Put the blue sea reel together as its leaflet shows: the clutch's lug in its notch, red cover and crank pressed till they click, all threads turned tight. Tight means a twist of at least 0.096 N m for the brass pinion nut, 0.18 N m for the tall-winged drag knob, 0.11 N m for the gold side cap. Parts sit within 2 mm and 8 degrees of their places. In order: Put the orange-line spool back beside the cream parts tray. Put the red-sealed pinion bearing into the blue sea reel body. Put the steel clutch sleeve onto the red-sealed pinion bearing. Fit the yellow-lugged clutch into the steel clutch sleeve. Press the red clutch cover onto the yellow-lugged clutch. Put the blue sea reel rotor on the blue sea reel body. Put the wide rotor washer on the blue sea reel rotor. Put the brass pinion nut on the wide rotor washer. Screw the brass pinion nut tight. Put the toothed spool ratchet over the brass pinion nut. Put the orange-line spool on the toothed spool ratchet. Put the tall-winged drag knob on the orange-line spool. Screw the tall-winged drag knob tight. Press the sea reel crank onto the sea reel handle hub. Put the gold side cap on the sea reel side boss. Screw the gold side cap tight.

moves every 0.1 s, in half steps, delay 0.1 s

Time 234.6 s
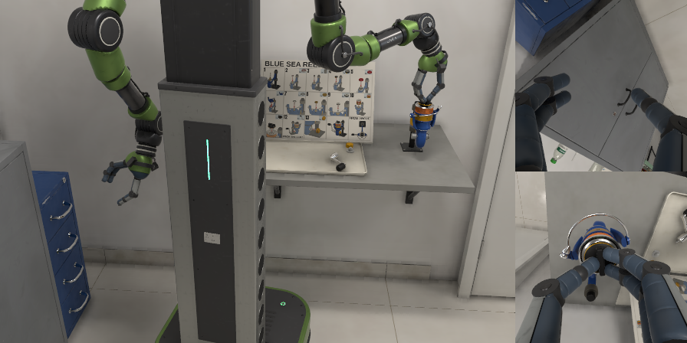C527 R636644667494600498401494484006t500489646i512511647m488511647e550594618 L393696609430571496552547429072t500545645i512456646m488456646e401572588

R497496500500500497500t500496500i500504500m500504500
R493496498503500492500t500492500i500508500m500508500
R490496495503500489500t500487500i500513500m500513500
R490496493
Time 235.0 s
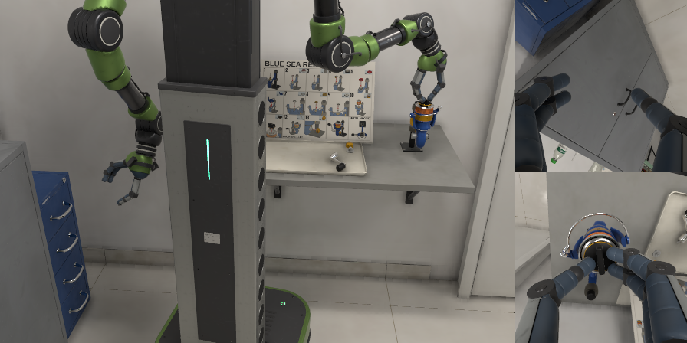C527 R636644666498600499401498484021t500480646i512519646m488519647e548594616 L393696609430571496552547429072t500545645i512456646m488456646e401572588

R491496484i500507500
R487498471t500497500
R477500466
R466500469
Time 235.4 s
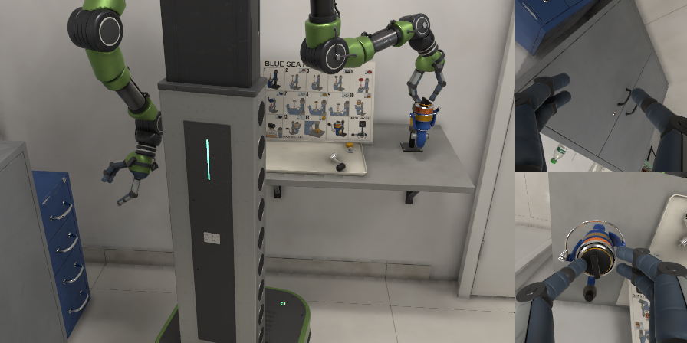C527 R634643663500600500401500484035t500473646i512526647m488526647e544594614 L393696609430571496552547429072t500545645i512456646m488456646e401572588

R457500483
R453500497
R457502515
R465500530
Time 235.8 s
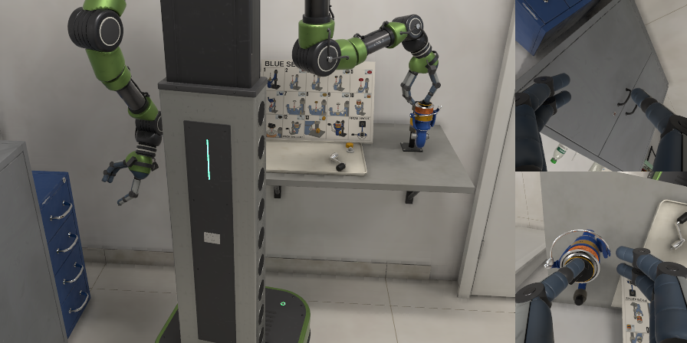C527 R627643661500600500401500484038t500471646i512526647m488526647e539595610 L393696609430571496552547429072t500545645i512456646m488456646e401572588

R480500540t500503499
R497500547
R514500544
R530500538
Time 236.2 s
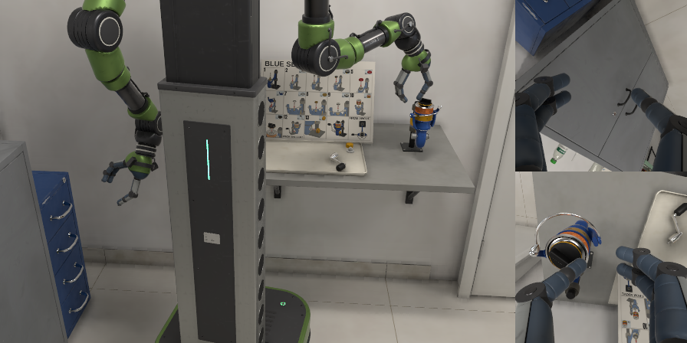C527 R625643668500600500401500484034t500475645i512526647m488526647e541595612 L393696609430572496552547429072t500545645i512456646m488456646e401572588

R540500523
R545500505t500498501
R544500486
R537500472t500496501
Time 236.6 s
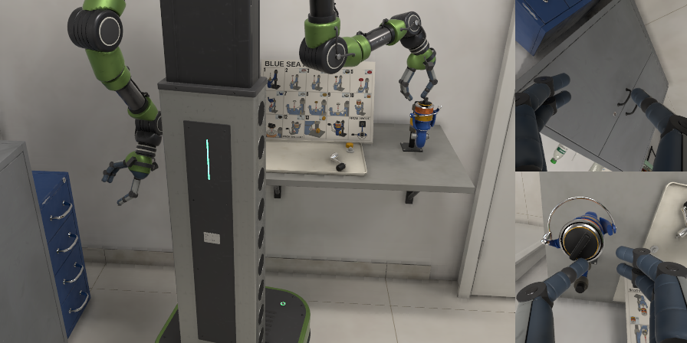C527 R632643670499600500401499484033t500476645i512526647m488526647e546594616 L393696609430571496553547429072t500545645i512456646m488456646e401572588

R523500460t500496501
R506500454t500496501
R488500454
R472500461t500498501
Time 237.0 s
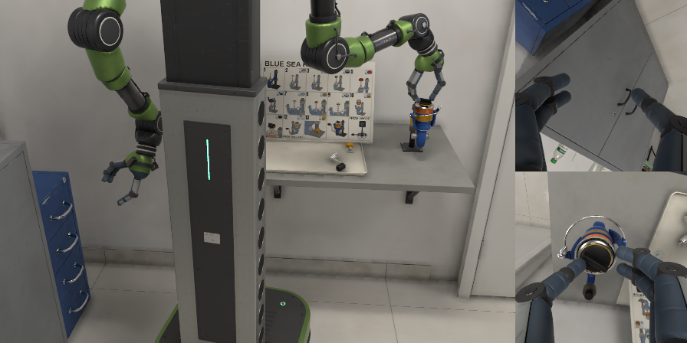C527 R634643664500600500401500484037t500471646i512526647m488526647e545594614 L393696609430571496552547429072t500545645i512456646m488456646e401572588

R460500474
R454502491t500501500
R454502509
R462500527t500504499
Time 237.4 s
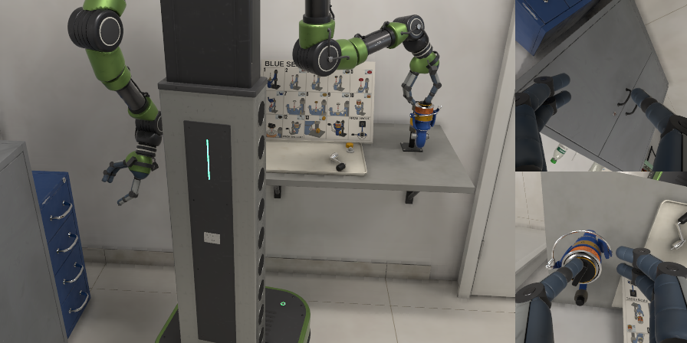C527 R627643661500600500401500484040t500469647i512526647m488526647e539595610 L393696609430571496552547429072t500545645i512456646m488456646e401572588

R474500537
R491500546t500505499
R509500546t500504499
R525500539
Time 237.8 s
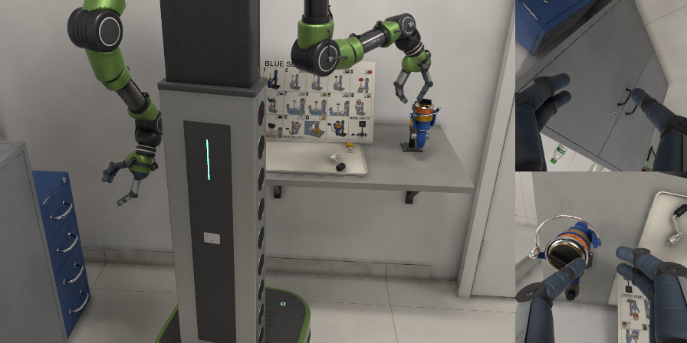C527 R625643667500600500401500484034t500475645i512526647m488526647e540595611 L393696609430572496552547429072t500545645i512456646m488456646e401572588

R537500528
R543500512t500498500
R541500500
Rt500496501
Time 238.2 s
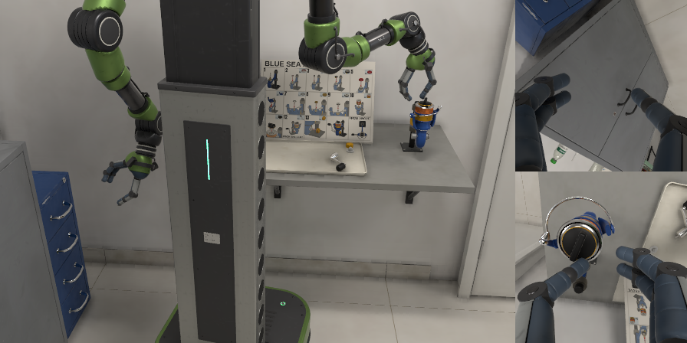C527 R631644671499600500401499484032t500477644i512526647m488526647e546594615 L393696609430571496553547429072t500545645i512456646m488456646e401572588

Rt500495501
Rt500495501
hold
Rt500496501
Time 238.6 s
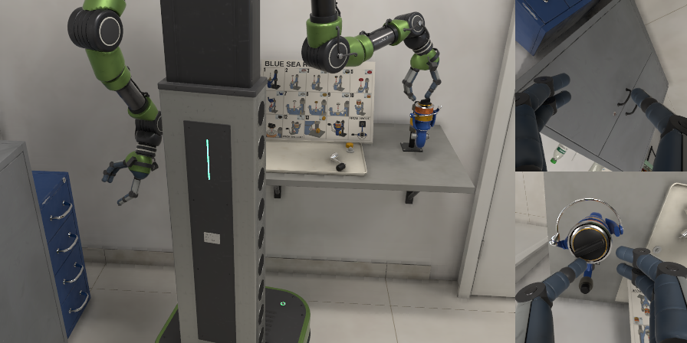C527 R632643670500600500401500484035t500473645i512526647m488526647e547594616 L393696609430571496553547429072t500545645i512456646m488456646e401572588

hold
hold
hold
R509500486
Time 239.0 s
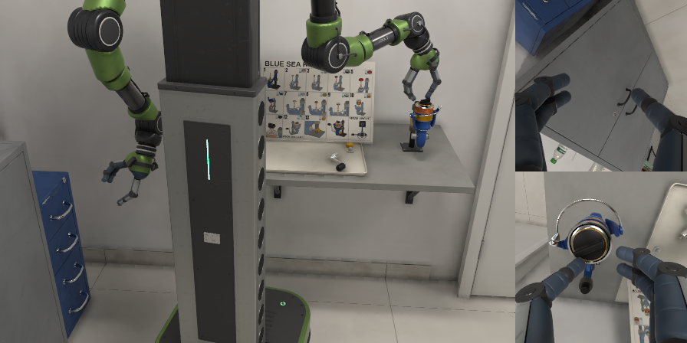C527 R632643670500600500401500484037t500472646i512526647m488526647e547594616 L393696609430571496552547429072t500545645i512456646m488456646e401572588

R517500471
R514500460
R503500453t500499500
R485500457
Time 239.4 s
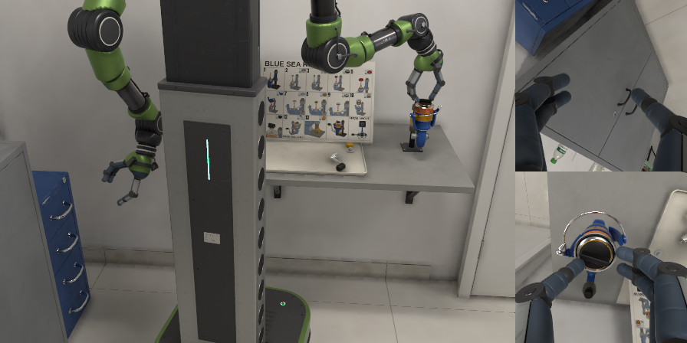C527 R634643665500600500401500484038t500471646i512526647m488526647e546594615 L393696609430571496552547429072t500545645i512456646m488456646e401572588

R472500463
R458500478t500501500
R454500494t500502500
R454502512t500503500
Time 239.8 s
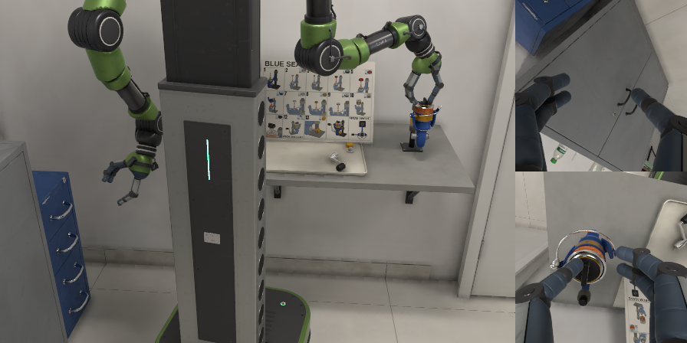C527 R629643660500600500401500484039t500469646i512526647m488526647e540595611 L393696609430571496552547429072t500545645i512456646m488456646e401572588

R463502528t500504499
R477502540t500505499
R494500546t500505499
R512500546
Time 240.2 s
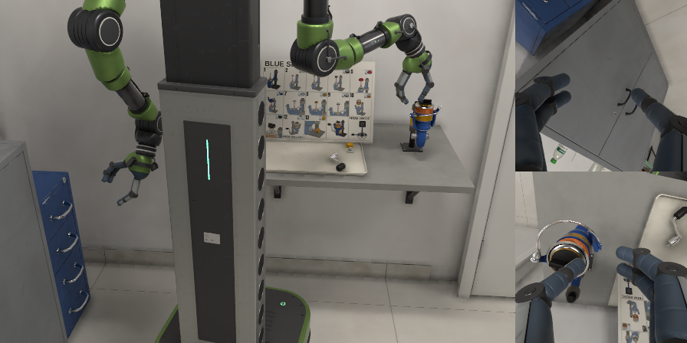C527 R624644665500600500401500484035t500474645i512526647m488526647e539595610 L393696609430571496552547429072t500545645i512456646m488456646e401572588

R527498538
R539500524
R545500508t500498500
R544500489t500497501
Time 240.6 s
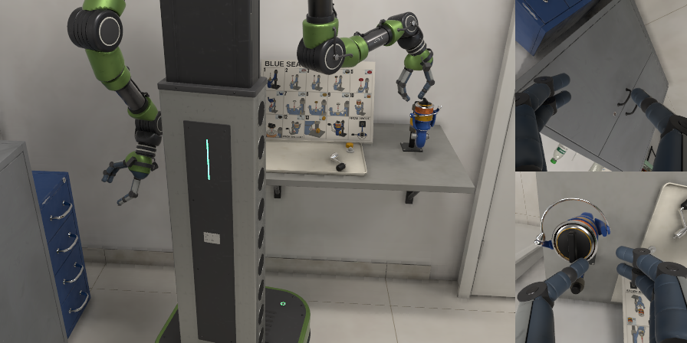C527 R629644671499600500401499484032t500477644i512526647m488526647e545594615 L393696609430572496553547429072t500545645i512456646m488456646e401572588

R539500475t500496501
R526500463t500495501
R509500454t500495501
R491500454t500495501
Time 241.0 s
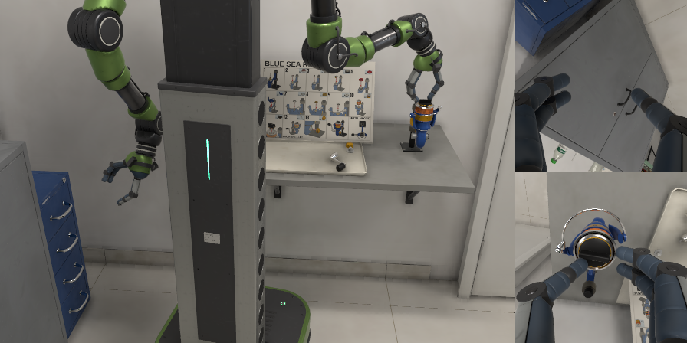C527 R634644666499600500401499484035t500473645i512526647m488526647e546594615 L393696609430571496553547429072t500545645i512456646m488456646e401572588

R476500459
R462500473
R454500488t500501500
R454500507
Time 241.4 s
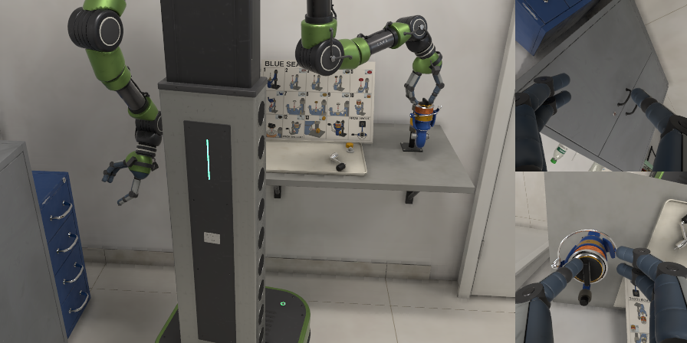C527 R630644661500600500401500484040t500469646i512526647m488526647e540595611 L393696609430571496552547429072t500545645i512456646m488456646e401572588

R461502522t500504500
R473502536t500505499
R485500546t500505499
R505500547t500504499
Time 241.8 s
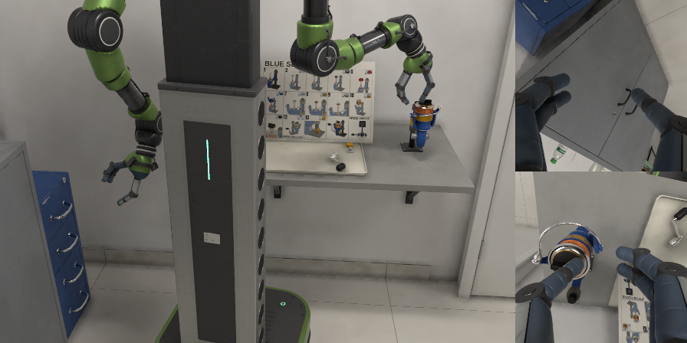C527 R624644666500600500401500484035t500474645i512526647m488526647e539595610 L393696609430571496552547429072t500545645i512456646m488456646e401572588

R522500542t500502500
R536500530
R543500515t500499500
R544500495t500497500
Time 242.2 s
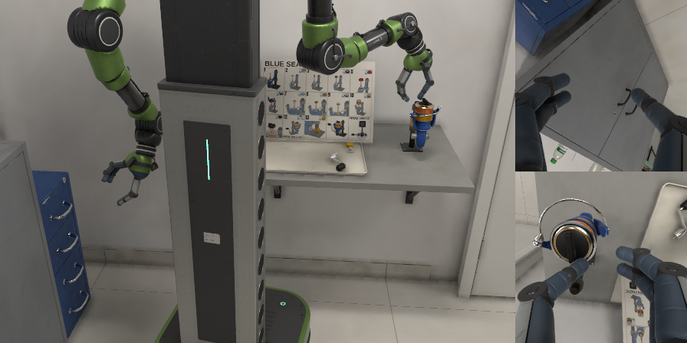C527 R629644671500600500401499484032t500477645i512526647m488526647e544594614 L393696609430572496553547429072t500545645i512456646m488456646e401572588

R541500479t500496501
R530500464t500495501
R516500455
R495500456t500496501
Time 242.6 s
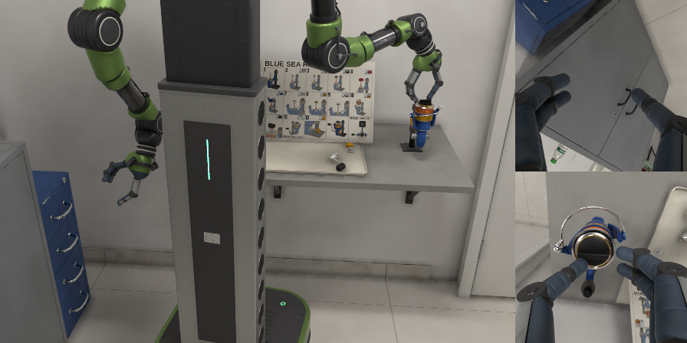C527 R634644666499600500401499484035t500474645i512526647m488526647e546594615 L393696609430571496553547429072t500545645i512456646m488456646e401572588

R480500464t500497501
R480500475
hold
Rt500502499
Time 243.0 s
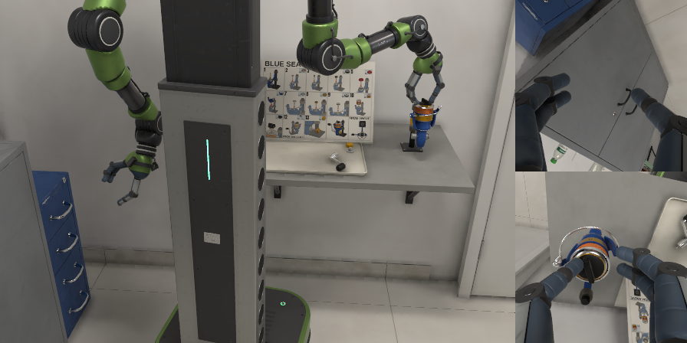C527 R632644662500600500401500484040t500469646i512526647m488526647e542595612 L393696609430571496552547429072t500545645i512456646m488456646e401572588

Rt500503499
Rt500504499
Rt500504499
R503500506500504500500t500501499i500495500m500494499
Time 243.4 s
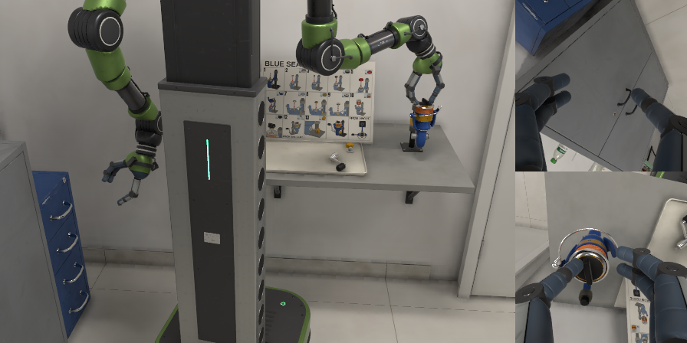C527 R632644662500600500401500484039t500470646i512526647m488526647e542595612 L393696609430571496552547429072t500545645i512456646m488456646e401572588

R512500516500512500500
R517502525500516500500i500495500m500494500
R519502529i500495500m500495500
R515502525i500495500m500495500
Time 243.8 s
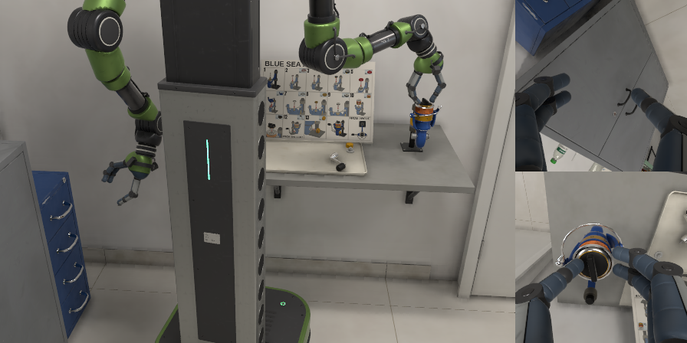C527 R634644665500600500400500491032t500470645i512520647m488520647e546594615 L393696609430571496552547429072t500545645i512456646m488456646e401572588

R512502516i500495500m500495500
Ri500495500m500495500
R504500502i500495500m500495500
Ri500495500m500495500
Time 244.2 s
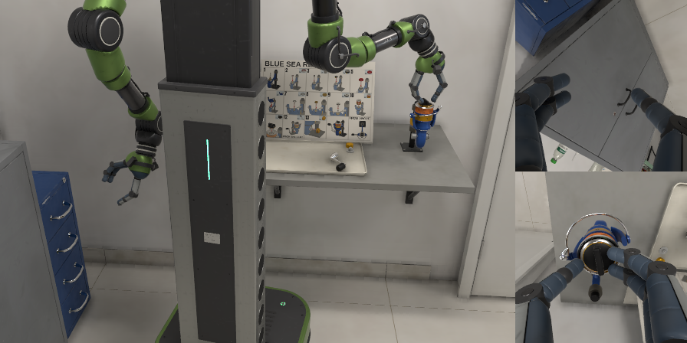C527 R636645667500600500400500491027t500470645i512514647m488514647e548594616 L393696609430571496552547429072t500545645i512456646m488456646e401572588

Ri500495500m500495500
Ri500495500m500495500
Ri500495500m500495500
Ri500495500m500499500
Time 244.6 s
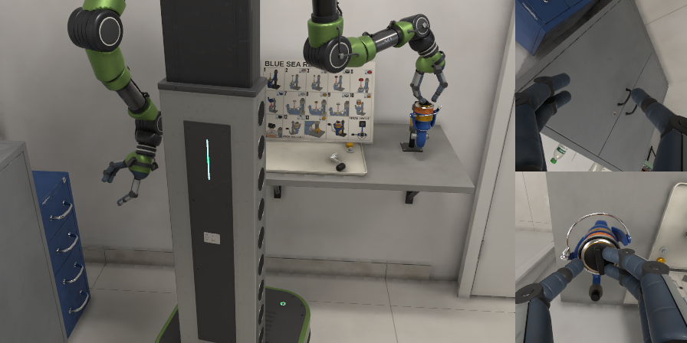C527 R636645667500600500400500491022t500470645i512509647m488510647e548594616 L393696609430571496552547429072t500545645i512456646m488456646e401572588

Ri500499499m500498499
Rt500509498i500494496m500492496
Rt500520494i500485492m500483492
Rt500530487i500477487m500476487
Rt500525488i500477487m500476486
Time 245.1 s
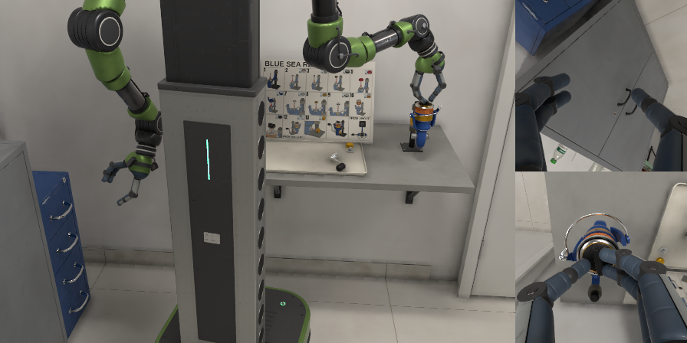C527 R635645667499600500400499491001t500486640i512504644m488505645e547594616 L393696609430572496553547429072t500545645i512456646m488456646e401572588

R506496500501502499500t500520490i500476487m500474486
R506496500500506500500t500519491
R506496500500514500500i500476487
R506496500499528499500
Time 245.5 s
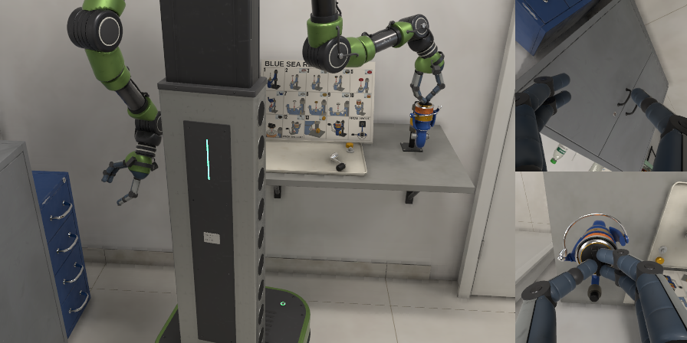C527 R635645667499600500400499494000t500491638i512504646m488504646e548594616 L393696609430572496553547429072t500545645i512456646m488456646e401572588

R507500502499544499500t500516493i500474485m500474485
R507500502500562500500
R507500499500574500500
R507500499500582500500
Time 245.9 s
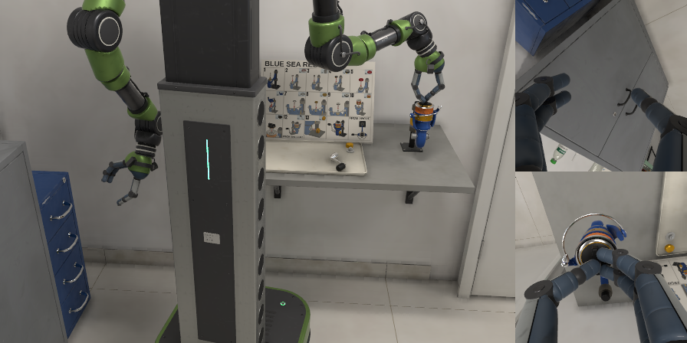C527 R635644667500600500403500524000t500490639i512503646m488504647e550594619 L393696609430572496553547429072t500545645i512456646m488456646e401572588

R507502499500586500500
R506502497500588500500
R506502497500586500500
R506502495500582500500
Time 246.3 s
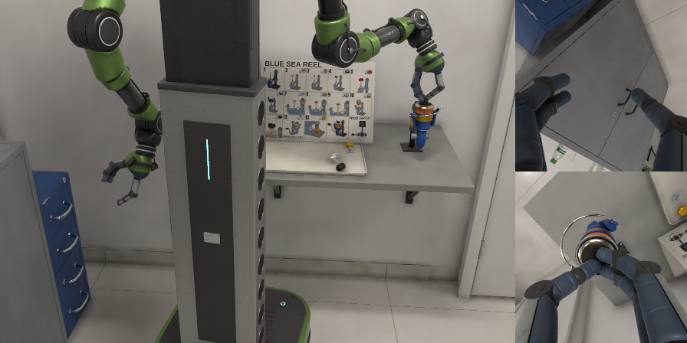C527 R635644667500600501426500567000t500490639i512503646m488504647e556592624 L393696609430572496553547429072t500545645i512456646m488456646e401572588

R506502495503574500500
R505502493507562499500
R502502493507548499500
R502502493506532500500
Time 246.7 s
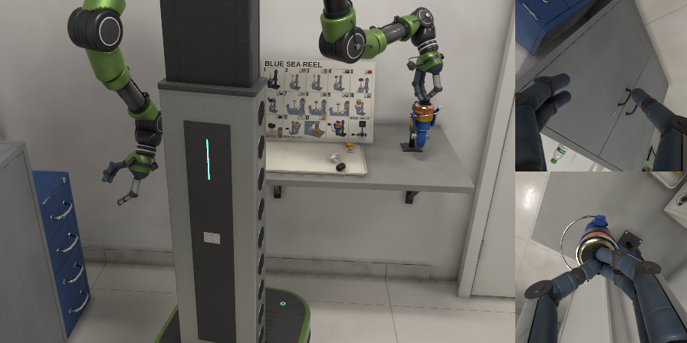C527 R636644668501600503455498589000t500490639i512503646m488505647e560591627 L393696609430572496553547429072t500545645i512456646m488456646e401572588

hold
hold
hold
hold
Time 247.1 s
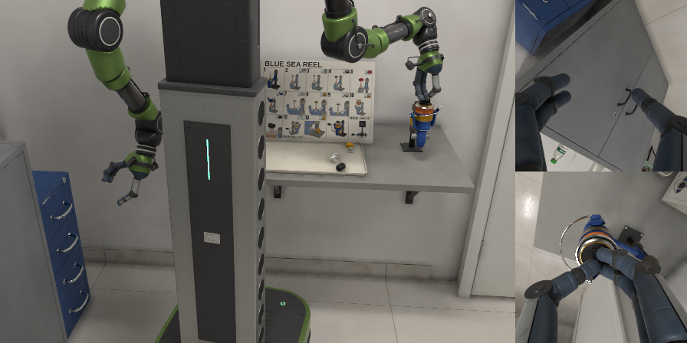C527 R636644668501600504461497592000t500490639i512503646m488505647e561590628 L393696609430571496553547429072t500545645i512456646m488456646e401572588

R500502492503514497500
R500502492506526497500
R500502492507534496500
R500502492507536496500t500517491m500472482
R499502493506526497500
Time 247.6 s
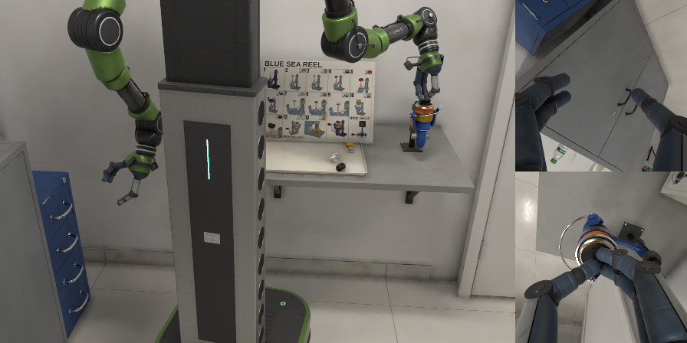C527 R636644668504600506472495596000t500490639i512503646m488505648e561590628 L393696609430571496553547429072t500545645i512456646m488456646e401572588

hold
hold
hold
hold
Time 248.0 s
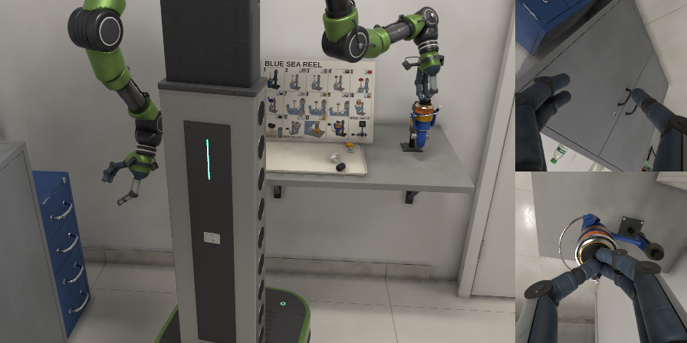C527 R636644668505600507480494598000t500490639i512503646m488505648e562590628 L393696609430571496552547429072t500545645i512456646m488456646e401572588

R500500497500500500500
hold
hold
hold
R500500497500500500500
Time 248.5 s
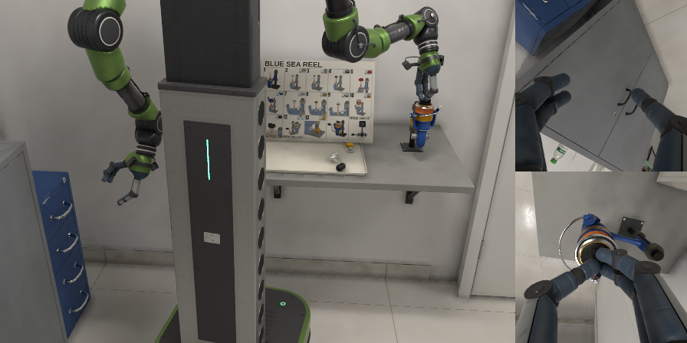C527 R636644668505600507479494598000t500490640i512503646m488505648e562590628 L393696609430571496552547429072t500545645i512456646m488456646e401572588

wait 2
Ri500476485
Rt500512494i500483490m500479488
Rt500504499i500495498m500494498
Rt500499500i500501500m500501500
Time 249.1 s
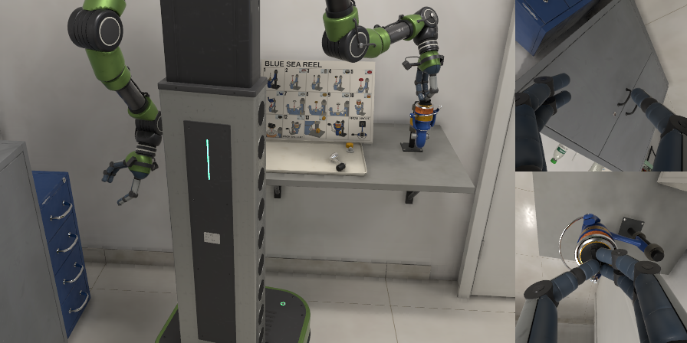C527 R636644668505600507479495598000t500489640i512503646m488506648e562590628 L393696609430571496552547429072t500545645i512456646m488456646e401572588

Rt500498500i500502500m500502500
Rt500496500i500503499m500503499
Rt500494502i500505500m500504499
Rt500485504i500517500m500515498
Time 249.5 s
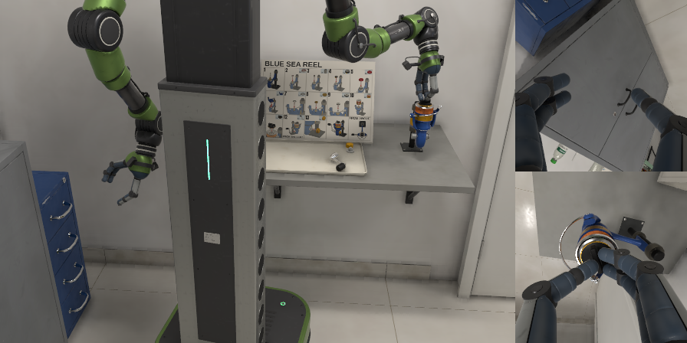C527 R636644667505600507479494598005t500486640i512507646m488510648e562590628 L393696609430571496552547429072t500545645i512456646m488456646e401572588

Rt500484505i500515500m500515498
Rt500490504i500511500m500509499
R499498501t500498502
Rt500503501m500499500
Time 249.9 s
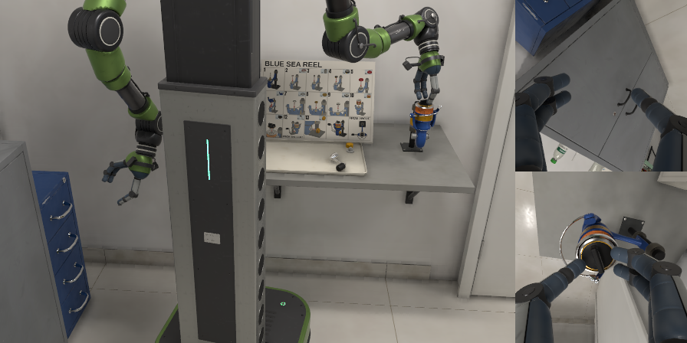C527 R636644667505600507479494598032t500473645i512521646m488522646e562590628 L393696609430571496552547429072t500545645i512456646m488456646e401572588

Rt500505500
hold
hold
hold
hold
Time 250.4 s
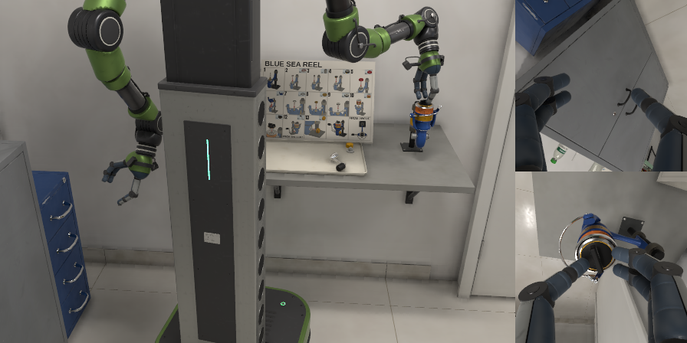C527 R636644668505600507479494598027t500477645i512521646m488521646e562590628 L393696609430571496552547429072t500545645i512456646m488456646e401572588

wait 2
R499498499
R499496496500502500500
R497492494
R499482496497494503500
R500476497496486504500
R501480499
